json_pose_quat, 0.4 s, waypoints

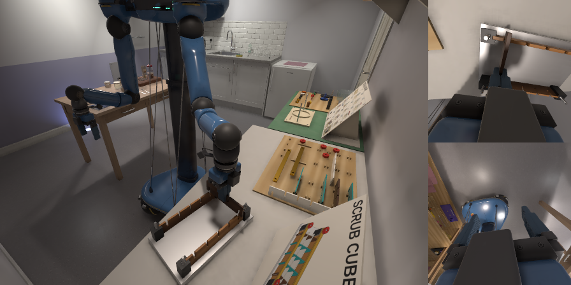R 395 -237 880, 0 0 -100, 0 -100 0, 94. L 504 573 911, 1 0 -100, 93 -36 0, 5. Base. Camera 932 736 1400, -77 -36 -53, -43 90 1
{"right": {"position": [0.395, -0.237, 0.880], "rotation": [0.000, 1.000, 0.000, 0.002], "gripper": 0.094}, "left": {"position": [0.504, 0.573, 0.911], "rotation": [0.000, -0.824, -0.566, -0.004], "gripper": 0.005}, "base": [0.000, 0.000, 0.000]}

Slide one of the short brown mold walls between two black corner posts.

{"left": {"position": [0.504, 0.573, 0.903], "gripper": 0.000}}
